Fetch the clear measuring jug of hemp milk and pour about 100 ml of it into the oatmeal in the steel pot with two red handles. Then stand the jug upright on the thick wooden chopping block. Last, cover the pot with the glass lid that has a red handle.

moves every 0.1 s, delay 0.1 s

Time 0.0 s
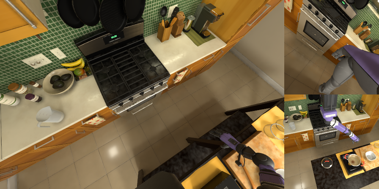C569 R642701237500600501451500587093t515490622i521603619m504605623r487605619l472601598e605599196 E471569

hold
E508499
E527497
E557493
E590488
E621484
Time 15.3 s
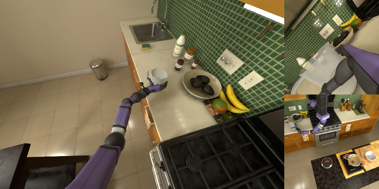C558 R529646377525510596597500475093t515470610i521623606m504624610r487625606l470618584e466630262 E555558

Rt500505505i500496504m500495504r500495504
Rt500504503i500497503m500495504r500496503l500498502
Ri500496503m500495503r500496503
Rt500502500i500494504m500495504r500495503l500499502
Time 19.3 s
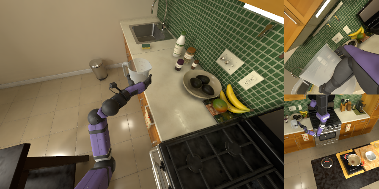C558 R494599344504511599600500496093t514490622i521613613m503611620r487609617l472604596e454644237 E555558

hold
R500499501
hold
hold
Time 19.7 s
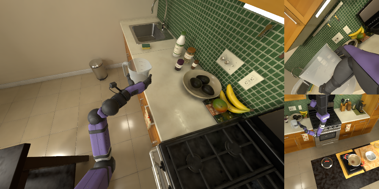C558 R494599344504511599600500496093t514490622i521613613m503611620r487609617l472604596e454643237 E555558

R500499500
hold
R500498500
R500495500e500495501
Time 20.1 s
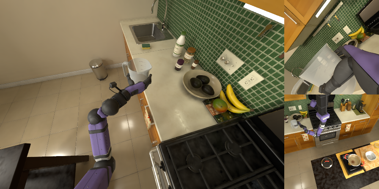C558 R494599344504511599600500496093t514490622i521613613m503611620r487609617l472604596e454643238 E555558

R500488500t502545498i500479506r501490503e500488500
R500479500e500480501
R500473500e499476503
R500472501e499476504
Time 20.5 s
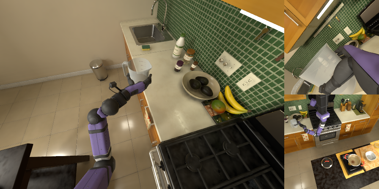C558 R494598344504511599600500496093t514490622i521613613m503611620r487609617l472604596e454644238 E555558

R500474501e499477503
R500478500e500478501
R500479500e500479499
R500479500e500479499
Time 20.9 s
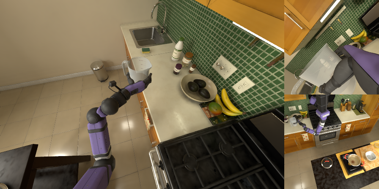C558 R494597345504511599600500496093t514490622i521613613m503611620r487609617l472604596e454643239 E555558

R500478500e500478500
R500482500e500479497
R500489500e501485495
R500496500
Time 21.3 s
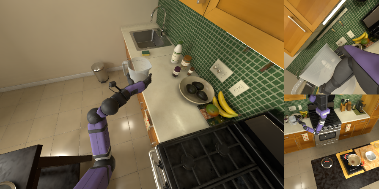C558 R494598345504511599600500496093t514490622i521613613m503611620r487609617l472604596e454644239 E555558

hold
Rt502544498m501480503r501489503
hold
hold
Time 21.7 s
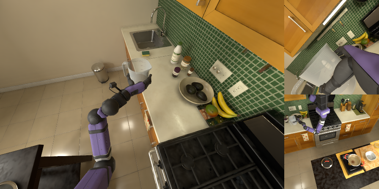C558 R494599344504511599600500496093t514490622i521613613m503611620r487608617l472604596e454643238 E555558

B499500501
B499500505
B499501511
B499501518
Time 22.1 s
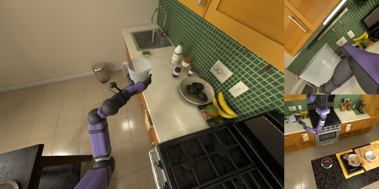C558 R494599344504511599600500496093t514490622i521613613m503611620r487608617l472604596e454643238 E555558

B498501524
B497501530
B496501536
B496501542
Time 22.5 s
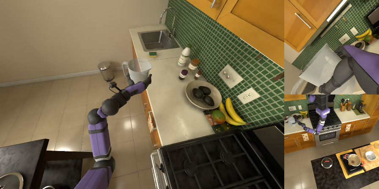C558 R494599344504511599600500496093t514490622i521613613m503611620r487608617l472604596e454643238 E555558

Rt501543498i500480505 B496502547
B495503552
B494504556
B493504561
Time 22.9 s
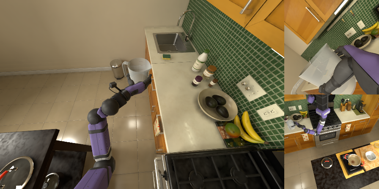C558 R494599344504511599600500496093t514490622i521613613m503611620r487608617l472604596e455643238 E555558

B493504566
B493505570
B492506574
B492507577
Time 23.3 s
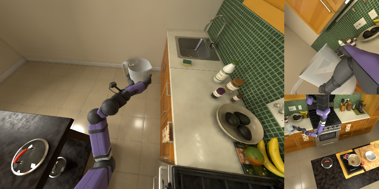C558 R494599345504511599600500496093t514490622i520613613m503611620r487608617l472604596e455643238 E555558

B492509581
B492510583
Rt500542498m502479503r501488504 B491510586
B492511588
